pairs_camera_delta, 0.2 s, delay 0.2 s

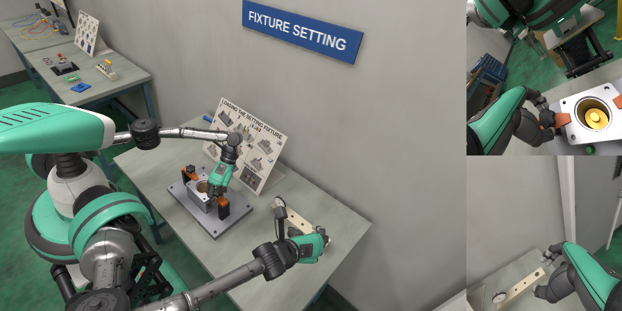R 201 211 763, 10 -5 99, 99 8 -10, 44, tips 15 17 124, 24 76 125, 7 77 125, -10 40 66, -21 39 59. L -62 138 1033, 0 73 69, 54 -58 61, 39, tips 15 -19 125, 24 -73 125, 6 -73 125, -11 -43 56, -22 -42 50. Base. Camera 963, 0 -73 -68

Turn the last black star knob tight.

R: grip=+1 thumb thumb_x=+0 thumb_y=+0 thumb_z=+0 index index_x=+0 index_y=+0 index_z=+0 middle middle_x=+0 middle_y=+0 middle_z=+0 ring ring_x=+0 ring_y=+0 ring_z=+0 little little_x=+0 little_y=+0 little_z=+0 | L: position x=+1 y=+0 z=+1 rotation rx=+0.1 ry=-0.4 rz=-0.4 grip=+10 thumb thumb_x=+0 thumb_y=+4 thumb_z=+0 index index_x=+0 index_y=-6 index_z=+0 middle middle_x=+0 middle_y=-6 middle_z=+0 ring ring_x=+0 ring_y=+3 ring_z=+9 little little_x=+1 little_y=+2 little_z=+8 | base forward=+0 left=+0 turn_left=+0.0
